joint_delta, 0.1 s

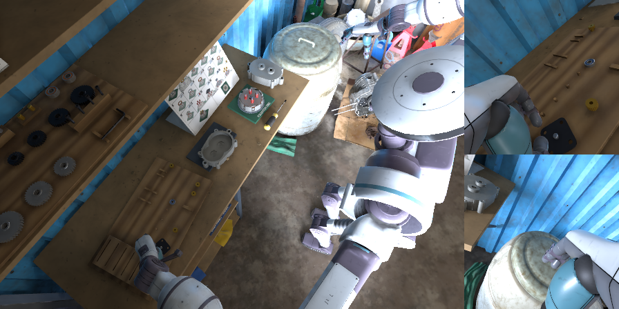R joints 62 140 -78 133 66 -11 48, 299 -654 151, 0 0 -100, 94 -35 0, 119, tips 21 -14 152, 30 130 154, 6 130 155. L joints 114 81 -102 89 102 -39 -20, 707 601 52, 1 0 -100, -94 34 -1, 8, tips 24 -38 133, 26 -78 136, 9 -54 93. Torso joints 447. Base. Camera 324 556 1185, 23 -37 -90, -89 -44 -5

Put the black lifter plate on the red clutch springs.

Rt500500500 L494497498502494509506499t500501500i500501499m500500500 B500500500
